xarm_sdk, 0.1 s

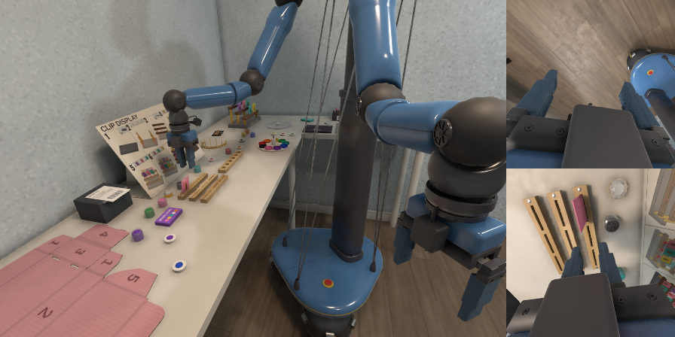R 582 -44 103, -1 0 -100, 78 -63 0, 26. L 307 677 146, 0 0 -100, 0 -100 0, 94. Base. Camera 626 856 473, -28 -86 -43, -94 34 -7
right.set_servo_cartesian([582.3, -43.5, 102.6, -179.9, 0.4, 51.0])
right.set_gripper_position(236)
left.set_servo_cartesian([307.4, 676.8, 146.0, -180.0, 0.0, 0.0])
left.set_gripper_position(850)
base.move(0.0, 0.0, 0.0)

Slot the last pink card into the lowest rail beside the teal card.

right.set_servo_cartesian([603.9, -14.4, 97.2, -179.9, -0.1, 51.5])
left.set_servo_cartesian([307.2, 676.6, 146.2, -180.0, 0.0, 0.0])
base.move(-0.1, 0.0, 0.0)
